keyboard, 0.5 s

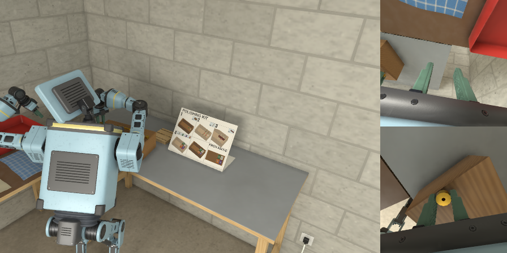R -553 996 1821, 0 100 1, 71 -1 71, 26. L -921 917 1744, 29 87 40, -81 0 59, 39. Base. Camera 1137, 3 48 88, 100 -6 0

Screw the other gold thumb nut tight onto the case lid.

R> f7 x25
